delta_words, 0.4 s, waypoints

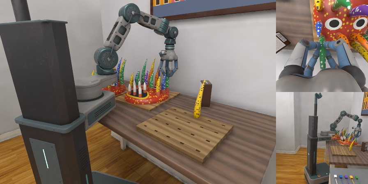R 193 244 1082, -4 100 -2, -6 2 100, 17, tips 0 -17 156, 19 0 157, 0 19 156, -17 0 157. Base. Camera 1203, -1 32 95, 100 3 0

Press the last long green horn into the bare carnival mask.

R down 11 tipaway 0 close 14t500520489i468500480m501469480r532500479
